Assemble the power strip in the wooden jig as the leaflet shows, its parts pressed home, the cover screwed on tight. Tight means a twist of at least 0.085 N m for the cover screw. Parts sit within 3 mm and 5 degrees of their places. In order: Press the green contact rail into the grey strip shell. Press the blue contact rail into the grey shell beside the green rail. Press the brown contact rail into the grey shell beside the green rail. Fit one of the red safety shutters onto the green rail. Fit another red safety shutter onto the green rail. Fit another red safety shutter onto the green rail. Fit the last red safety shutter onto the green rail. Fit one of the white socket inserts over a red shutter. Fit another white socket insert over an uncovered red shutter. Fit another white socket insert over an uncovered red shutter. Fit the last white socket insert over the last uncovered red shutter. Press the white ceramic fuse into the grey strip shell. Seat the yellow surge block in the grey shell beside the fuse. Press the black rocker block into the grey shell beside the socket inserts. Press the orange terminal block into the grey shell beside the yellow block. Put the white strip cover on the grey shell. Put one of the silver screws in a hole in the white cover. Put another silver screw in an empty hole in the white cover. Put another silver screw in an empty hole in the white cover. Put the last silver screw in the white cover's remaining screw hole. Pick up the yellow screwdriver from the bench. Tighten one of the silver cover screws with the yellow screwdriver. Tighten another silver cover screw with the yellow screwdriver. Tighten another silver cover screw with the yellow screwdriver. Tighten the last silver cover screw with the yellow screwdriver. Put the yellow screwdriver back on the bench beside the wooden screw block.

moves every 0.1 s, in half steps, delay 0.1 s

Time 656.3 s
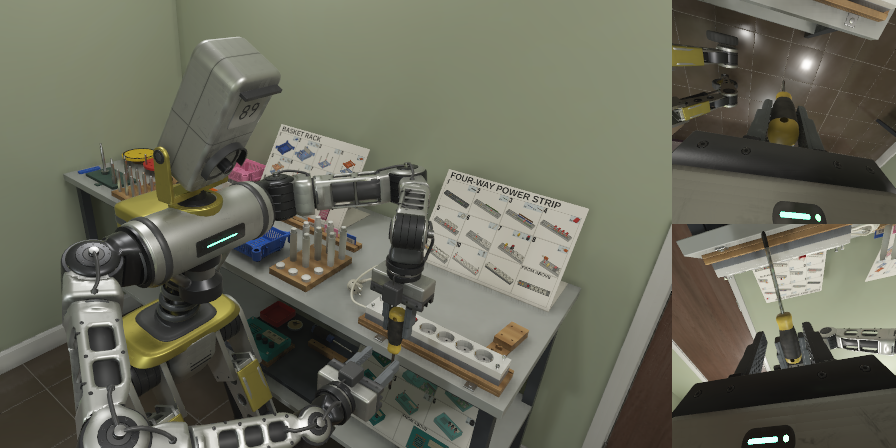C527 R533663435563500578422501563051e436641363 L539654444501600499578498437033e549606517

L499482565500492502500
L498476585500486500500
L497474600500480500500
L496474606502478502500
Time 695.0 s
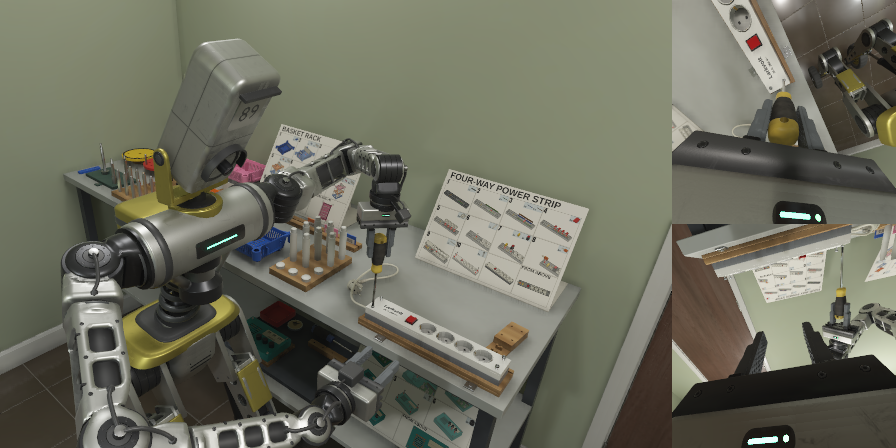C527 R533663435563500578422501563051e436641363 L535648507500600500402500482033e518612575

L500504500500538500500
L500504500500546500500
L500504500500544500500
L500500500500490500500
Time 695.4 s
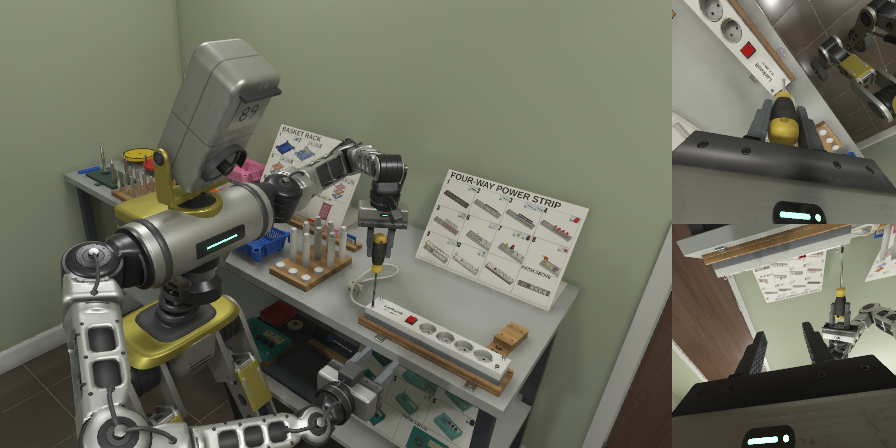C527 R533663435563500578422501563051e436641363 L535648507500600499400500509033e518612575

hold
hold
L500500500500502500500
hold
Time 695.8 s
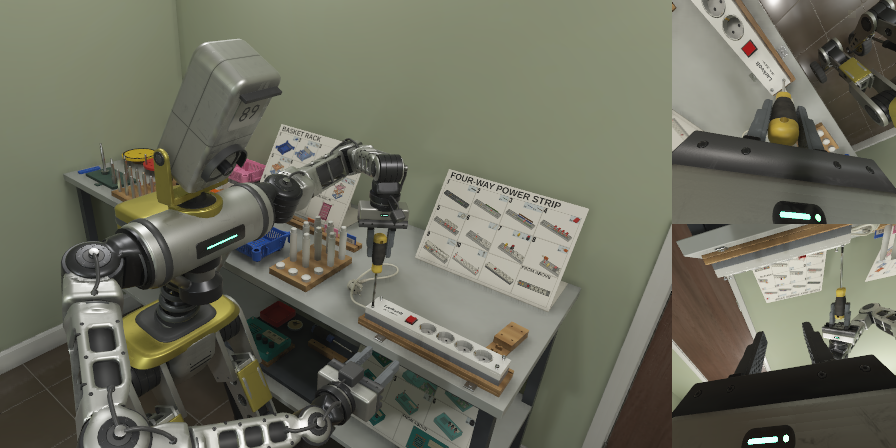C527 R533663435563500578422501563051e436641363 L535648507500600500400500498033e518612575

L500500500500506500500
L500502500500520500500
L500504500500528500500
L500504500500518500500
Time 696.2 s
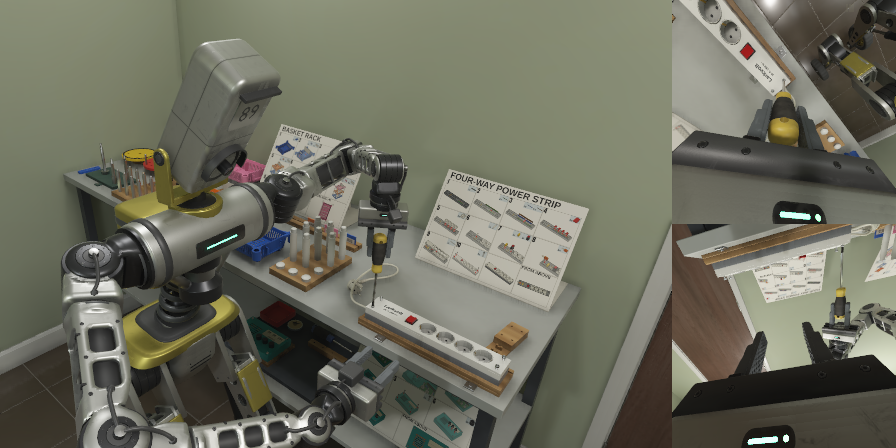C527 R533663435563500578422501563051e436641363 L535648507500600499401500510033e518612575

hold
hold
L500502500500496500500
L500500500500488500500
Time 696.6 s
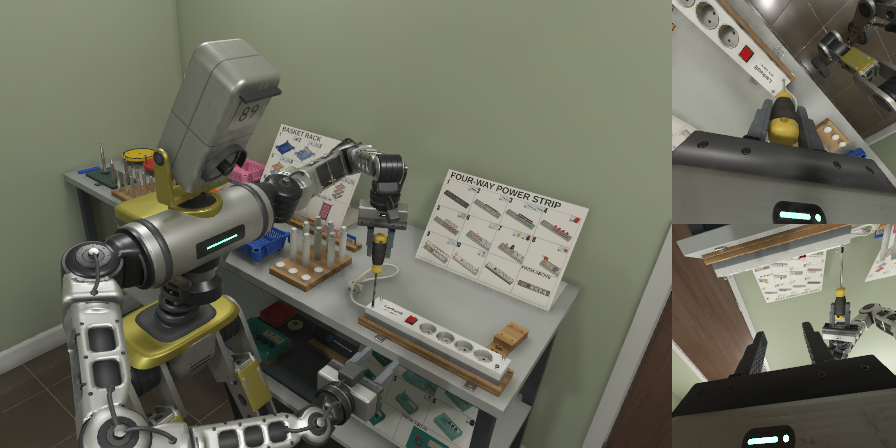C527 R533663435563500578422501563051e436641363 L535648507500600499400500510033e518612575

L500494500500488500500
L500486500
L500480500500494500500
L500480500500486500500
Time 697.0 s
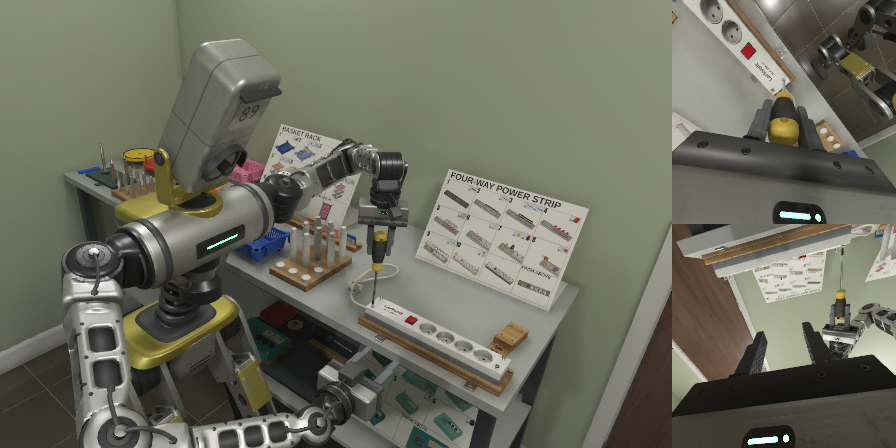C527 R533663435563500578422501563051e436641363 L535646507500600499400500503033e519612575

L502486500500470500500
L502494502500454500500
L502498502500438500500
L502498502500428500500
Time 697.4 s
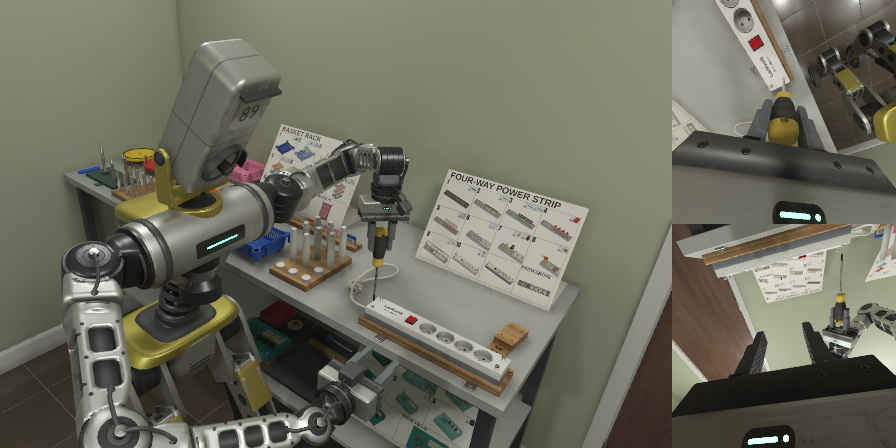C527 R533663435563500578422501563051e436641363 L535644507500600499405500470033e519612574

L502498502500422500500
L503498504500420500500
L503498504500420500500
L502498502500422500500
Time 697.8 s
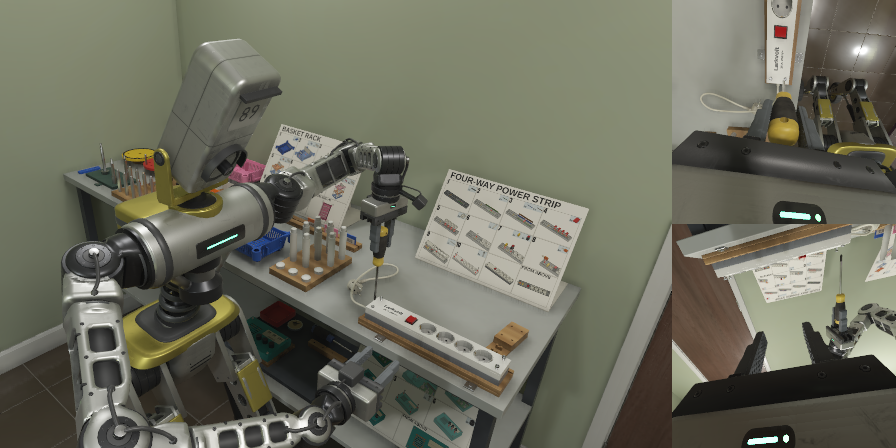C527 R533663435563500578422501563051e436641363 L536644508500600499438500422033e519612575

L502500502500422500500
L504500501500420500500
L505498503500420500500
L503498504500420502500e502506502
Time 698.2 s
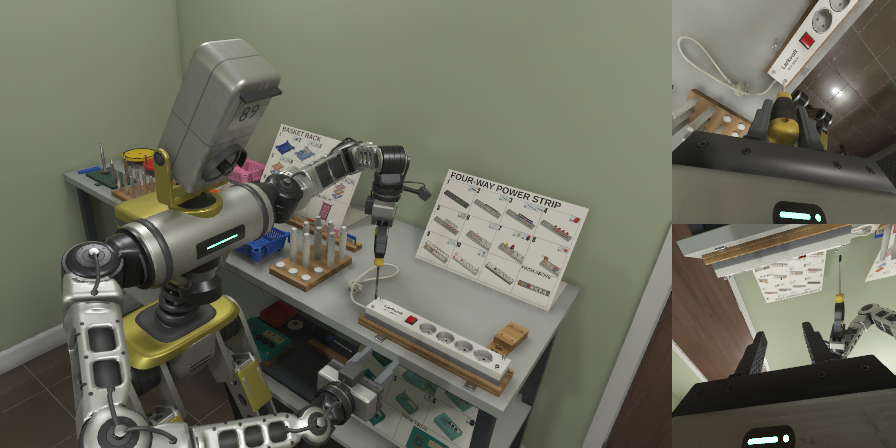C527 R533663435563500578422501563051e436641363 L537644508501600500493500400033e518611575

L502500502500420502500
L502500502500422500500
L503500504500422500500
L503498504500420500500
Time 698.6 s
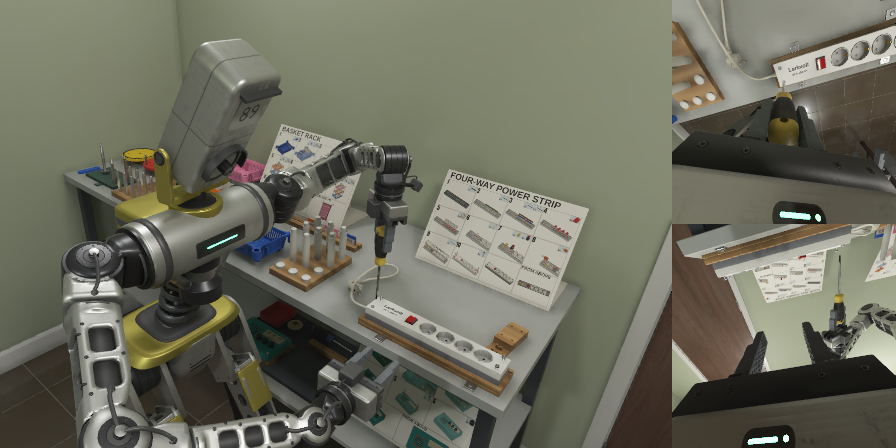C527 R533663435563500578422501563051e436641363 L537644509500600500550500413033e518611575

L502498502500420500500
L502500502500424500500
L503500504500434500500
L503500504500444500500
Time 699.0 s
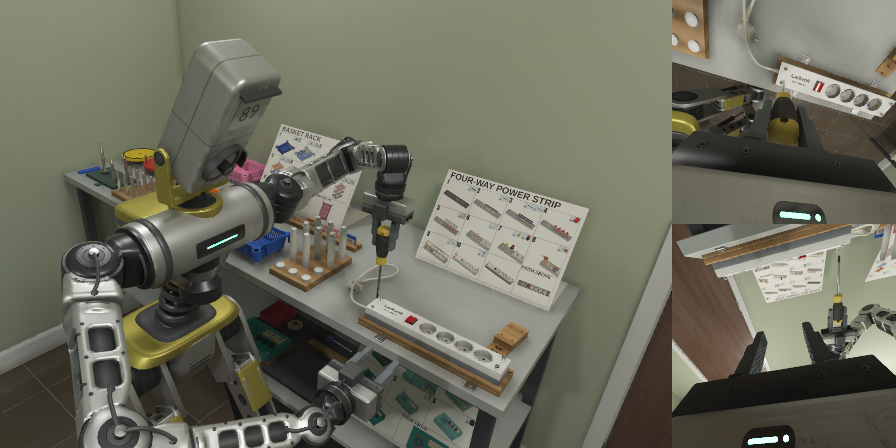C527 R533663435563500578422501563051e436641363 L538644510500600500588500453033e518611575

L502500502500460500500
L502500502500474500500
L502498502500486500500
hold
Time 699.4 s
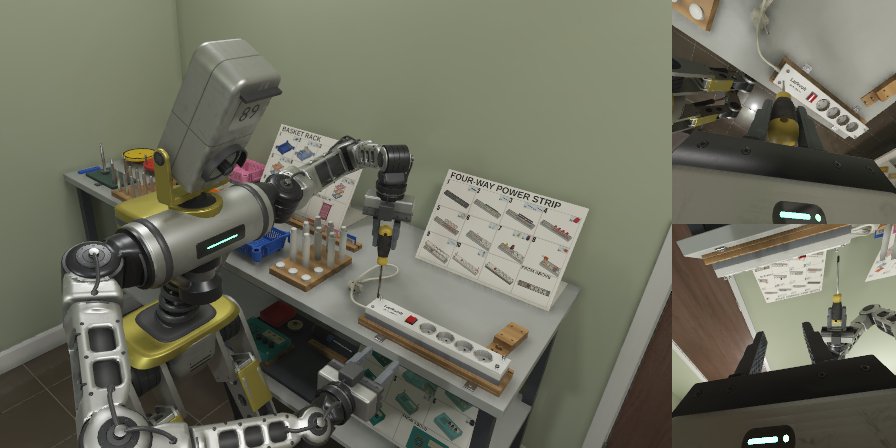C527 R533663435563500578422501563051e436641363 L539644510500600500597500474033e517610575

hold
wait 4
L506504513500498498500
L513508526500496498500
L512506524
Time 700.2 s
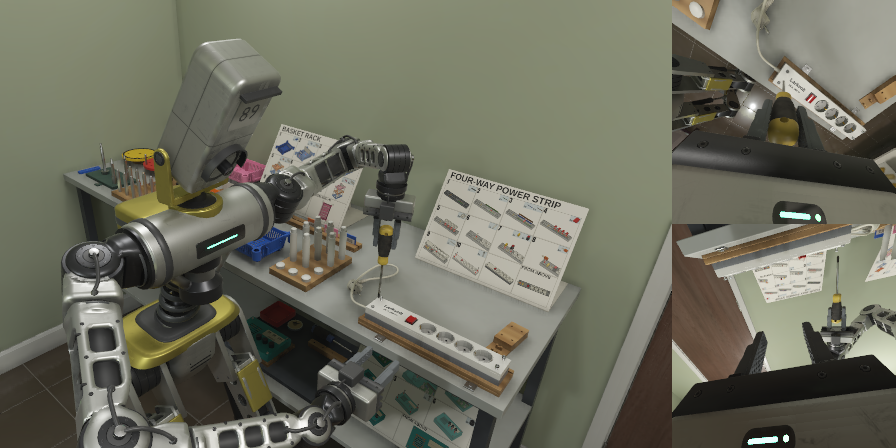C527 R533663435563500578422501563051e436641363 L540644512500600500597500475033e513608578

L509504517
L505506507
L500508502
L500510500
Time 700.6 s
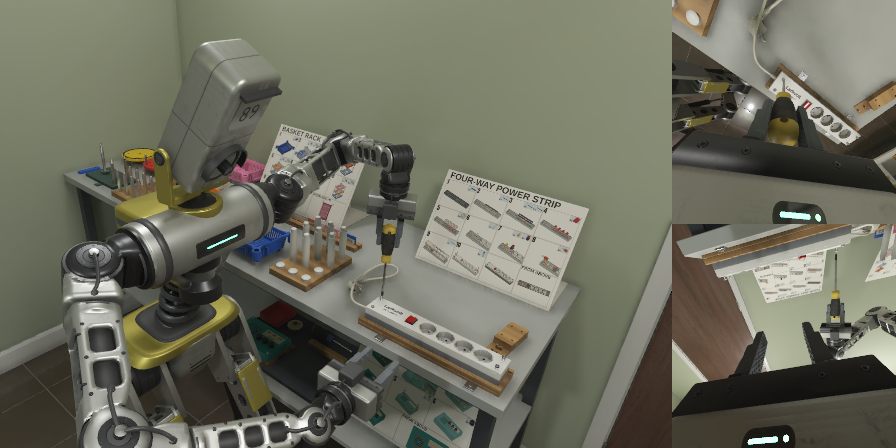C527 R533663435563500578422501563051e436641363 L541646515500600500597500476033e511607579

L500512500
hold
hold
hold
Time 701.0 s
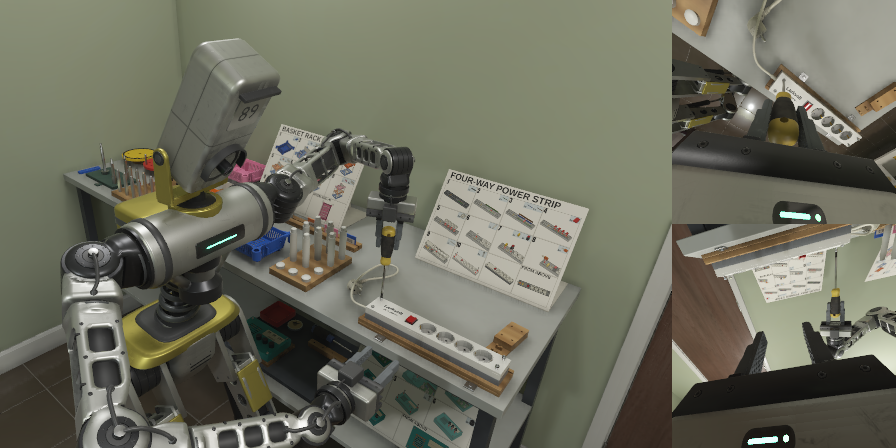C527 R533663435563500578422501563051e436641363 L541647515500600500597500476033e511606579

L502506500500542500500
L502506500502588500500e506510499
L502506500502606500500
L502506500500606500500
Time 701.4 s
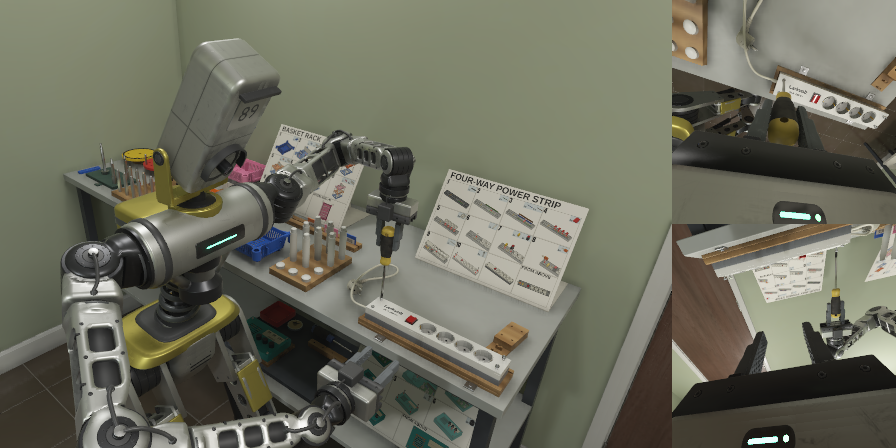C527 R533663435563500578422501563051e436641363 L541647515500600500573500431033e512608579

L502506500500606500500
L502504500500606500500
L500504500502606500500e504508499
L500504500502606498500
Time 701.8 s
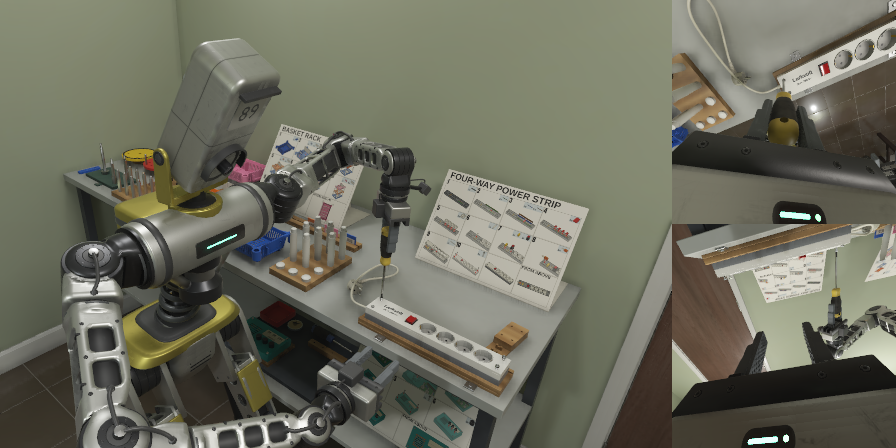C527 R533663435563500578422501563051e436642363 L541647515500600500502500400033e512609578

L500504500500608498500
L502504500500608500500
L502504498502606500500
L500504498502606498500
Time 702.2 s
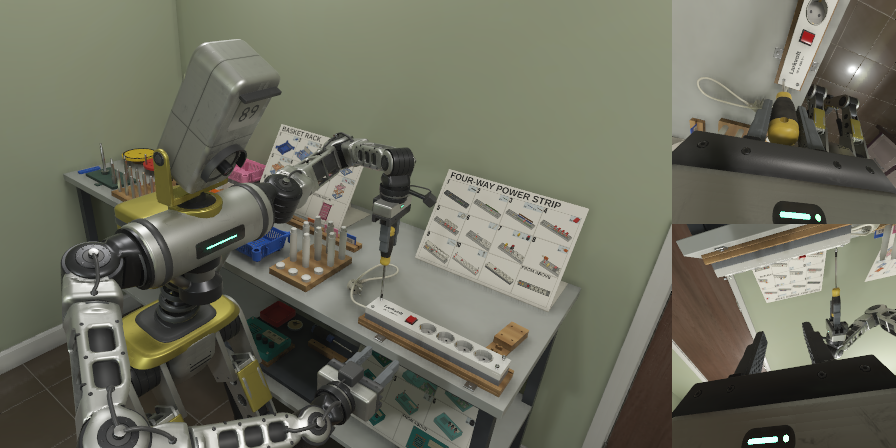C527 R533663435563500578422501563051e436642363 L541647514500600500430500428033e513609578

L500504500500606498500e502510500
L500504500500606500500
L502504500502608500500
L500504500500608498500
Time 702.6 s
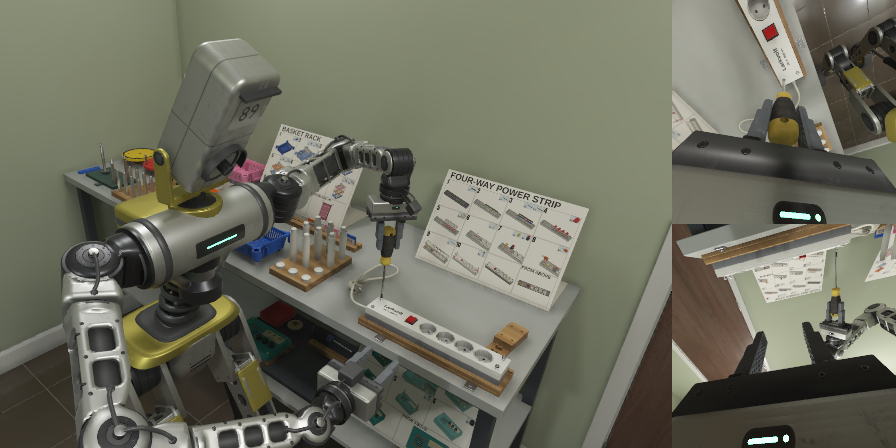C527 R533663435563500578422501563051e436641363 L541647514500600500400500500033e513611578

L500504500500606498500
L500504500500606498500
L500504500500606500500
L500504500500606500500
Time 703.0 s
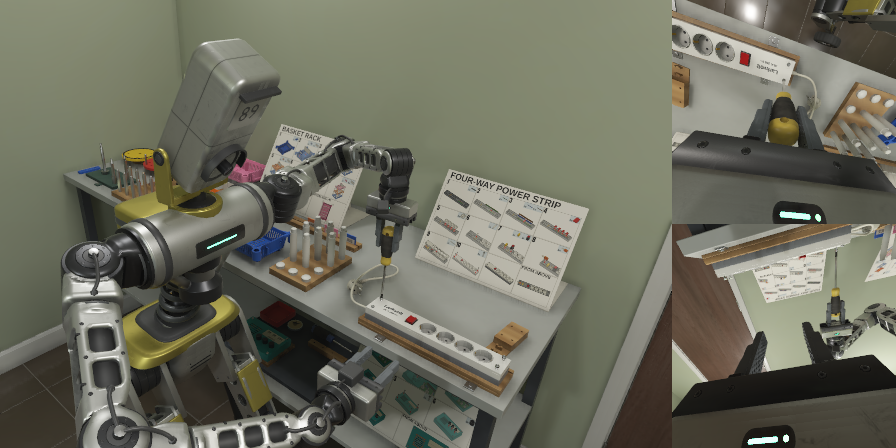C527 R533663435563500578422501563051e436641363 L541647514500600500430500571033e513611578

L500504500500606500500
L500504500500606500500
L500504500500608500500
L500504502500608500500e498506502
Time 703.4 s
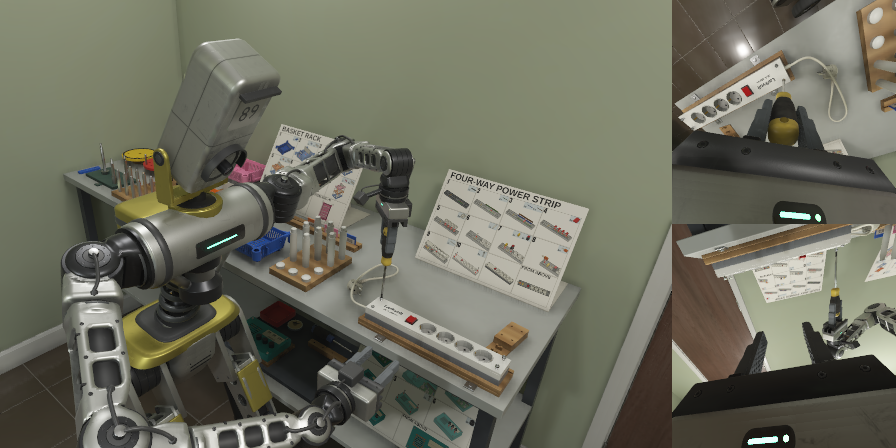C527 R533663435563500578422501563051e436641363 L541647515500600500502500600033e513611578

L500504502500606500500
L500504502500598500500
L500504500500562500500
L500504500500524500500
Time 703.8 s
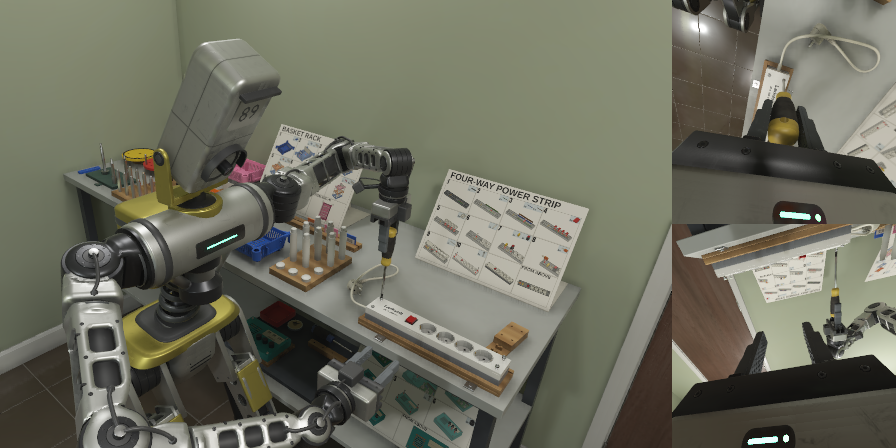C527 R533663435563500578422501563051e436641363 L541647515500600500563500578033e513612578

hold
hold
hold
L500498500500494500500
L500490500500482500500
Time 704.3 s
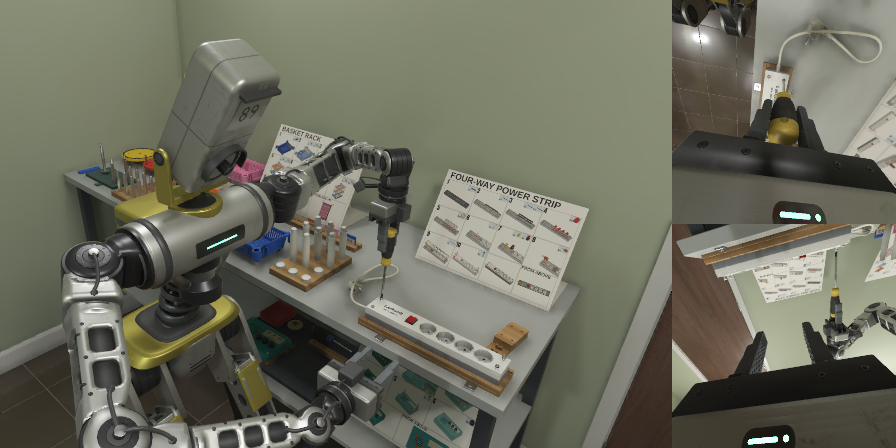C527 R533663435563500578422501563051e436642363 L541647515500600500564500577033e513612578

L500490500500448500500
L500496500500412500500
L500500498500398500500
L500500498500396500500e502500500
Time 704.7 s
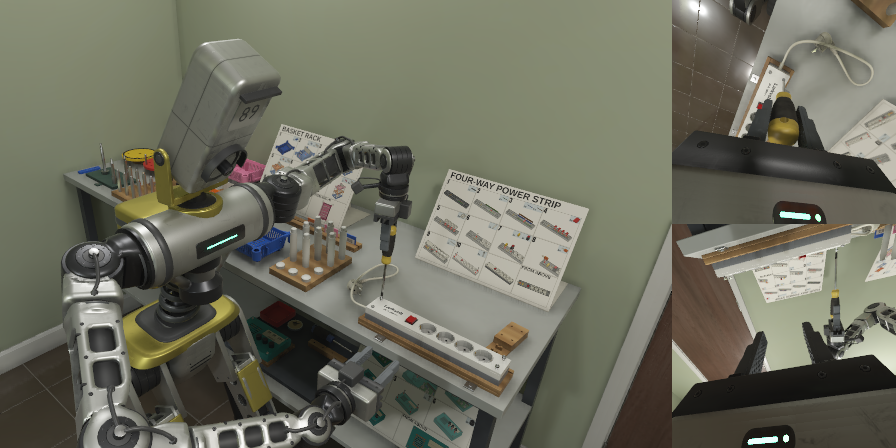C527 R533663435563500578422501563051e436641363 L541646515500600500522500598033e513611578

L500498498500394500500
L502498500500394500500
L500500500500394500500
L500500500500394500500
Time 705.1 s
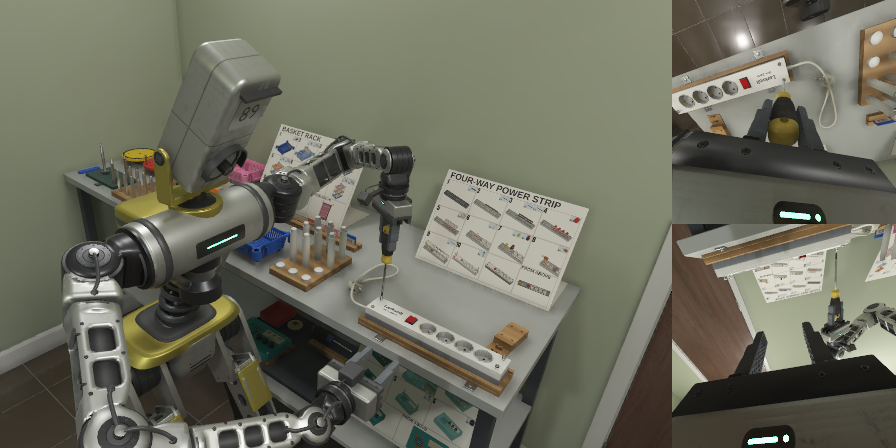C527 R533663435563500578422501563051e436641363 L541646514500600500446500584033e513611578

L500500500500396500500e502504500
L502500500500396500500
L502500500500394500500
L500500500500394500500
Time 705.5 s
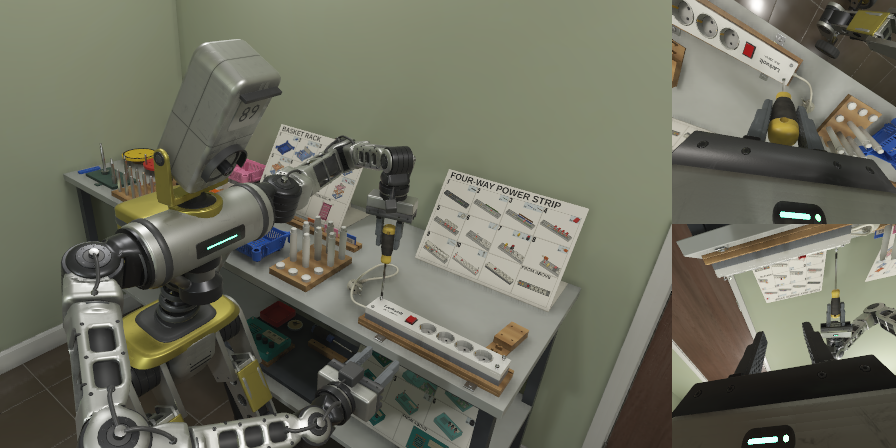C527 R533663435563500578422501563051e436642363 L541646514500600500402500521033e514611578

L500500500500394500500
L500500500500394498500
L500500500500394498500
L500498500500394500500
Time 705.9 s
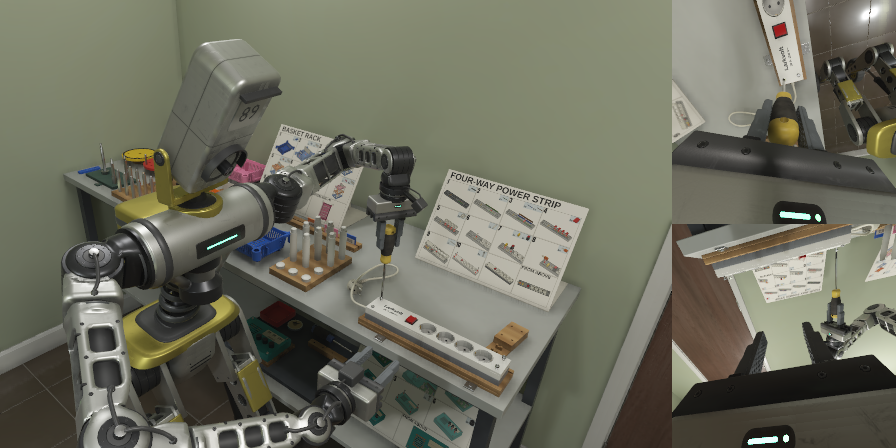C527 R533663435563500578422501563051e436641363 L541646514501600500417501444033e513609578

L500498502498394500500e500504500
L500500502498394500500
L500500500500396500500
L500500500500396500500
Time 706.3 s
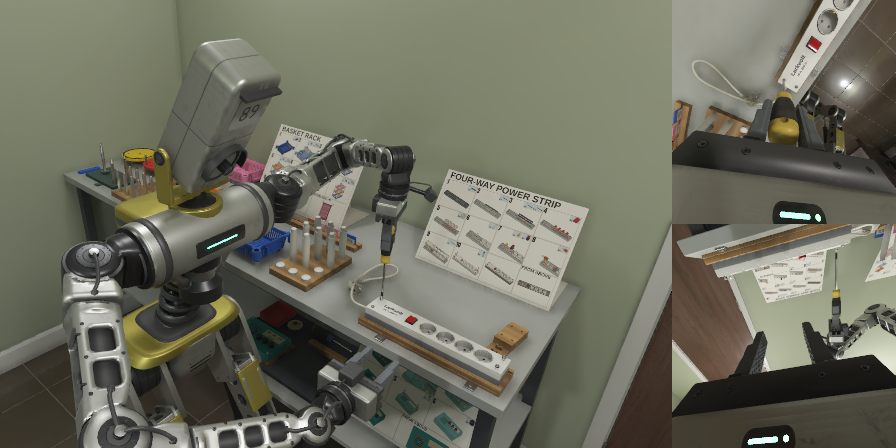C527 R533663435563500578422501563051e436641363 L541646515500600500482500402033e513610578

L500500500500394500500
L498500502500394500500
L500500502500394500500
L500500500498402500500
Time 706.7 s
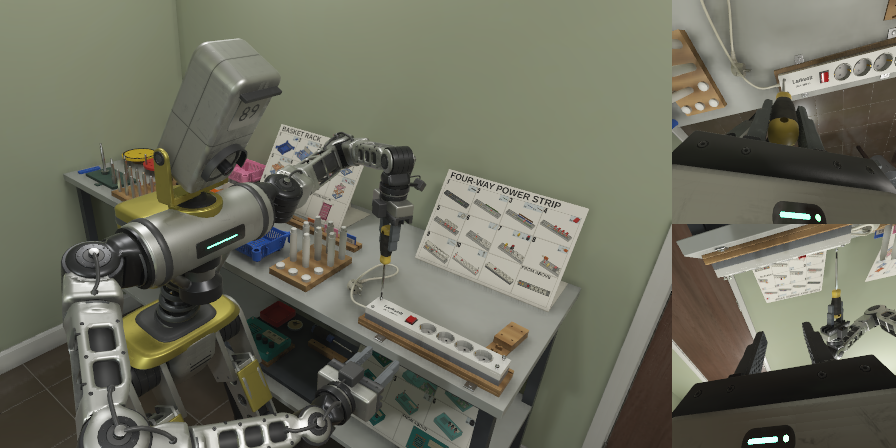C527 R533663435563500578422501563051e436641363 L541646515500600501558500418033e512608578

L500506500498438498500
L498510500500478498500
L500508500
hold
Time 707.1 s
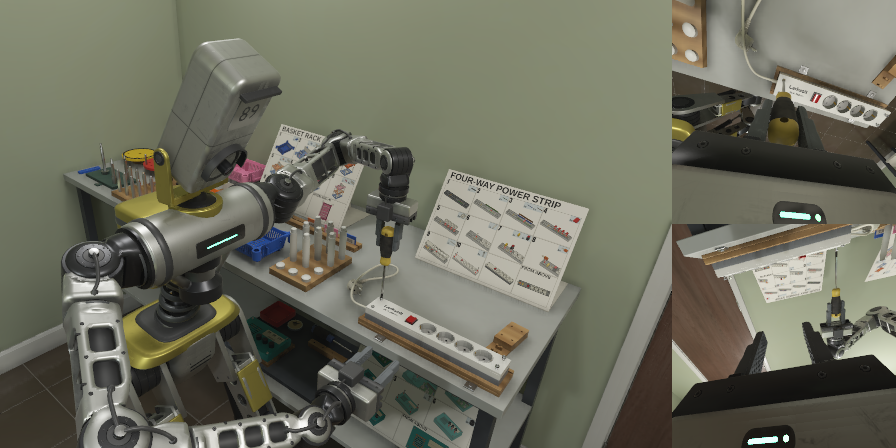C527 R533663435563500578422501563051e436641363 L541647515501600500584499445033e511607579

hold
L500506500500546500500
L500506500502590500500
L502504500502606500500e508510497
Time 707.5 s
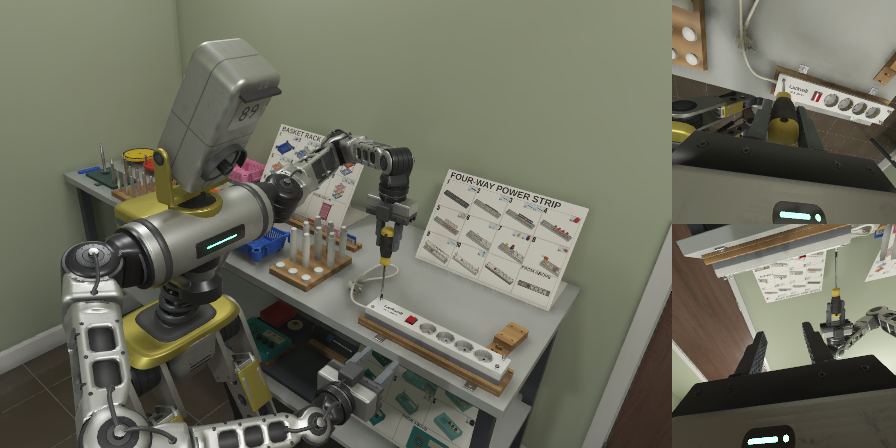C527 R533663435563500578422501563051e436641363 L541647515501600500569499428033e511607579

L502504500502608500500
L502504500502608500500
L502504500502610500500
L502504500500610500500
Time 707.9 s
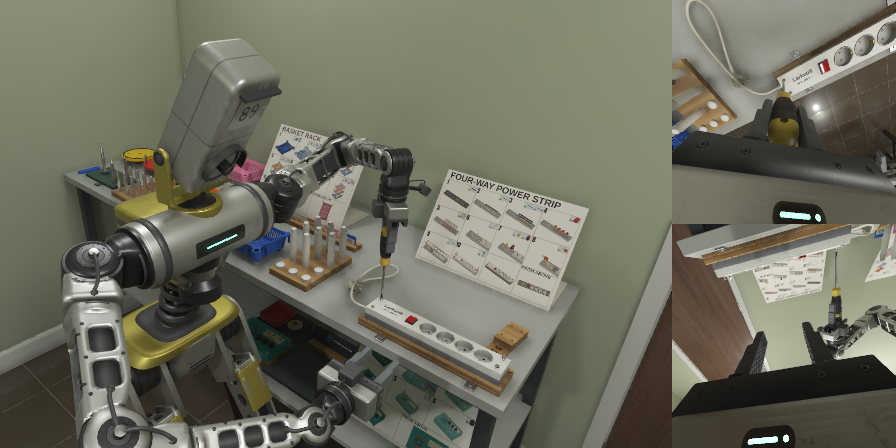C527 R533663435563500578422501563051e436641363 L541647515501600500497500400033e512608579

L500504500500608500500
L500504500502608500500e506512499
L500504498502610500500
L500504500502610500500
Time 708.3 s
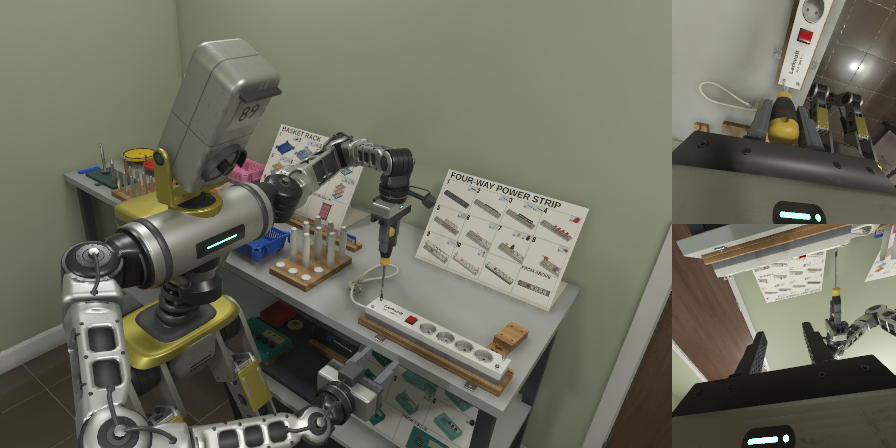C527 R533663435563500578422501563051e436641363 L541647514500600500426500433033e513610578

L500504500500608500500
L500504500500608500500
L500504500500610500500
L500504500500610500500
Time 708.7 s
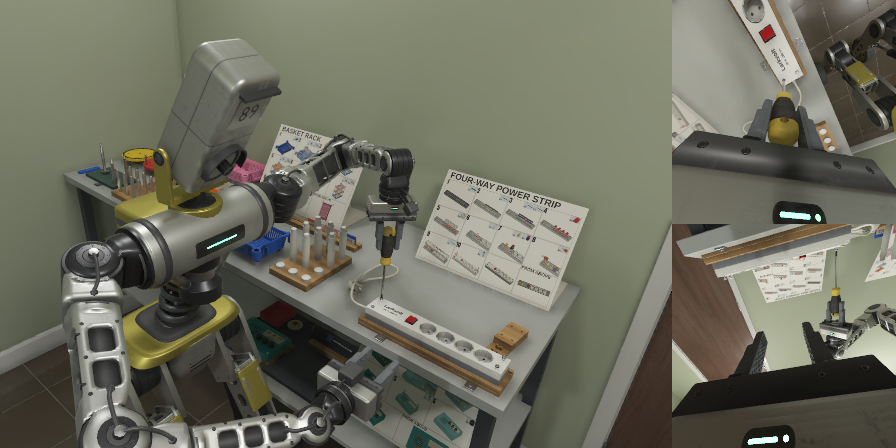C527 R533663435563500578422501563051e436641363 L541647514500600500400500507033e513610578

L500504500500608500500
L500504500500608500500
L498504500500610500500e502510500
L498504500500610500500
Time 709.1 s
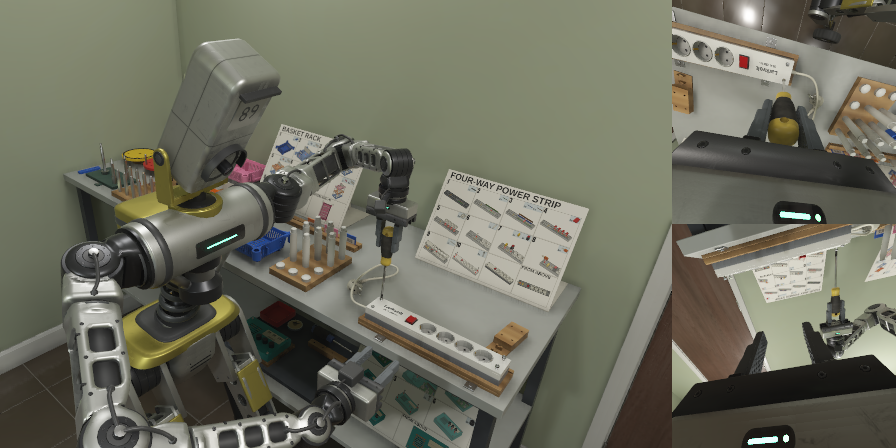C527 R533663435563500578422501563051e436642363 L541647514500600500436500577033e513611578

L500504500500610500500
L500504502500608500500
L500504502500608500500
L500504502500610500500
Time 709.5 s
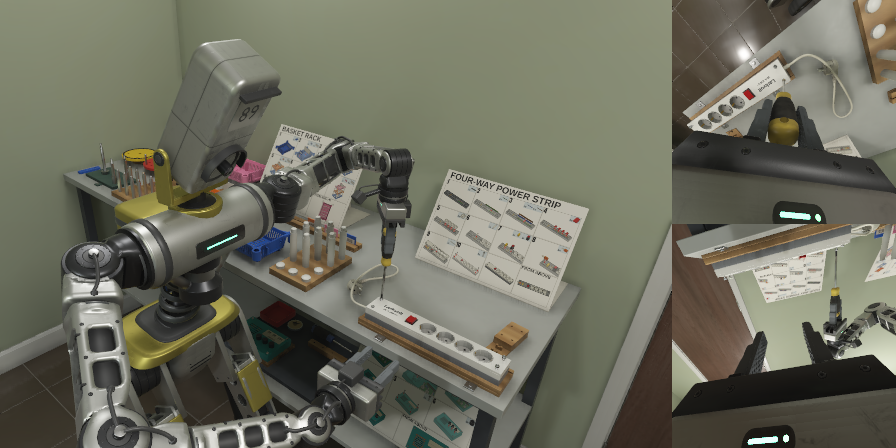C527 R533663435563500578422501563051e436642363 L541647515500600500511500599033e512612579

L500504500500602500500
L500504500500564500500
hold
hold
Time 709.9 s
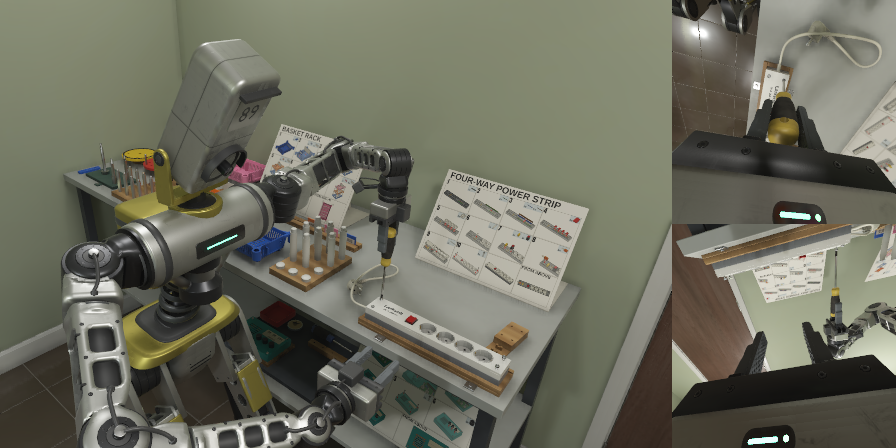C527 R533663435563500578422501563051e436642363 L541647515501600500564500577033e512612579

L500504500500502500500
hold
hold
L502496500500496502500
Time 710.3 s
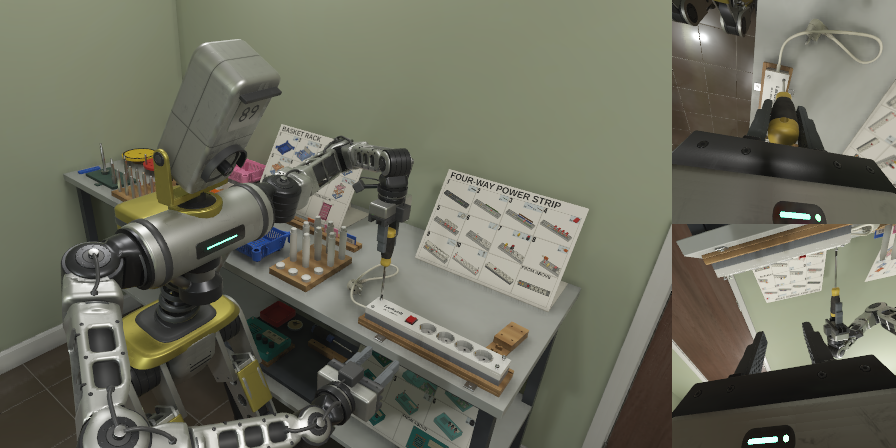C527 R533663435563500578422501563051e436642363 L541647515501600500564499577033e512612579

L502490500500484502500
L500492500500448500500
L498496500500412500500
L500498500500398500500
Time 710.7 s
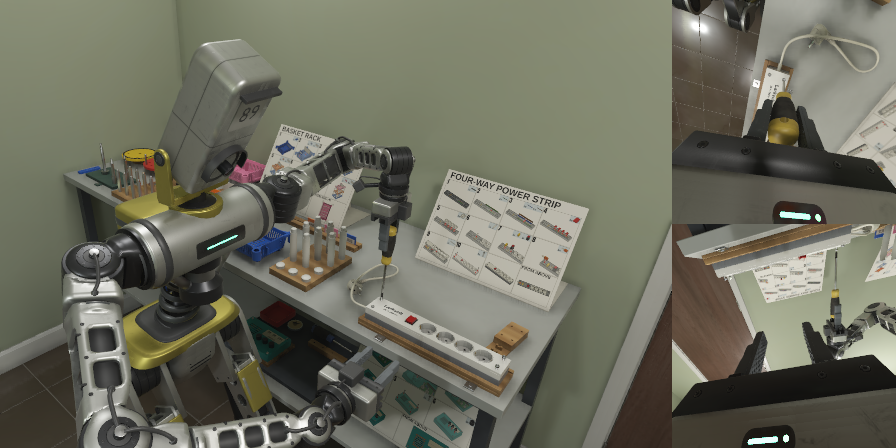C527 R533663435563500578422501563051e436642363 L541646515500600500541500591033e513611578

L500500498500396500500e502500500
L500500498500394500500
L500500500500394500500
L502500500500394500500
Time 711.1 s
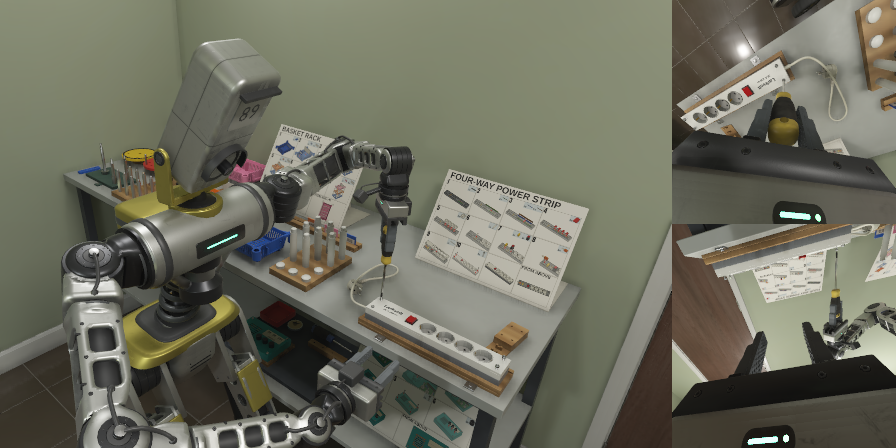C527 R533663435563500578422501563051e436641363 L541646515500600500464500593033e513611578

L502500500500394500500e502502500
L502500498500394500500
L500498500500396500500
L500500500500396500500
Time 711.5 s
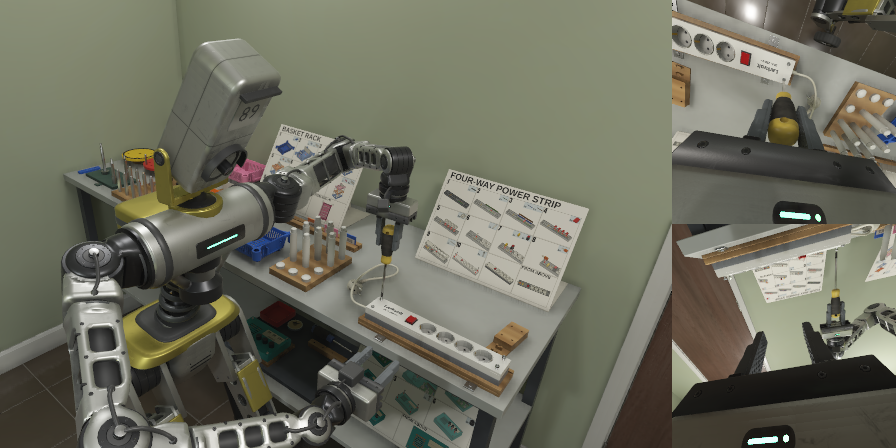C527 R533663435563500578422501563051e436641363 L541646514500600500408500539033e513611578

L500500500500394500500
L500500500500394500500
L502498500500394500500
L500500502500394500500e500502500
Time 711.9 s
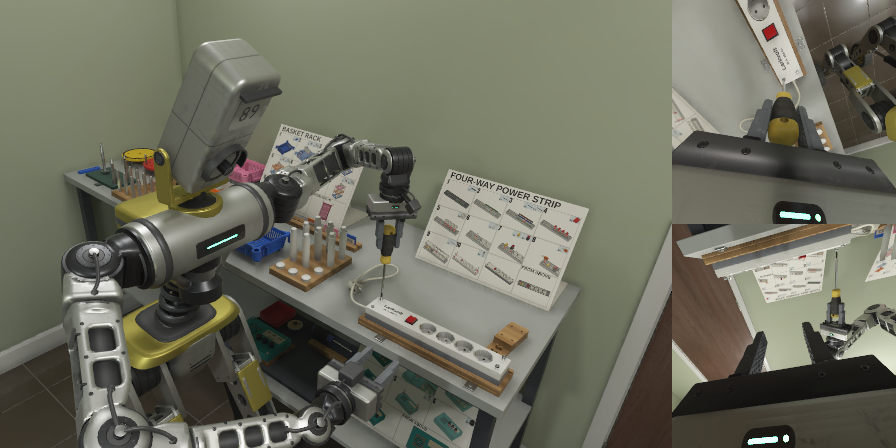C527 R533663435563500578422501563051e436641363 L541646514500600500408500462033e513609578

L500500502500394500500
L500500500500394500500
L500500500500394500500
L500498502500396498500
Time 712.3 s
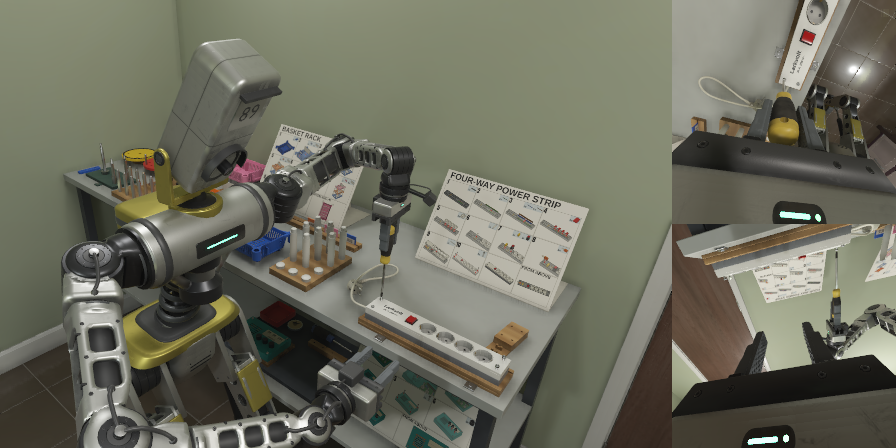C527 R533663435563500578422501563051e436641363 L541646515500600500463500407033e513609578

L500498502500396500500
L500500500498394500500
L500500500500394500500e498500502
L498500502500394500500
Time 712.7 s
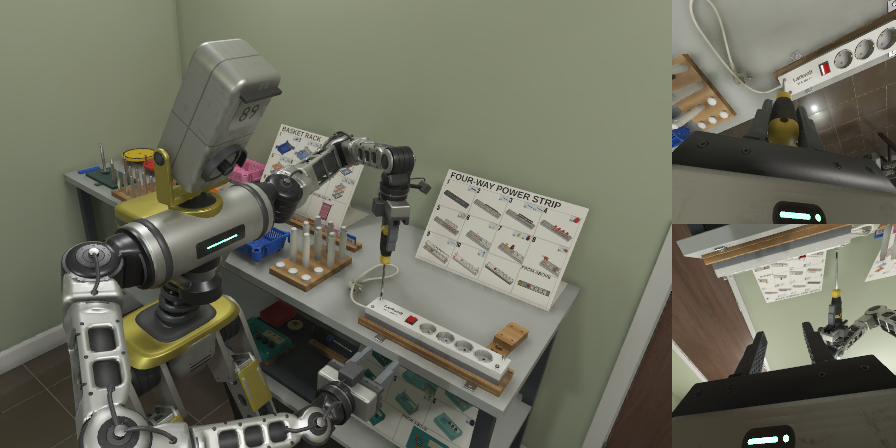C527 R533663435563500578422501563051e436641363 L541646515500600500541500409033e512608579

L498500500500402500500
L498506500500438500500
L500512500
hold
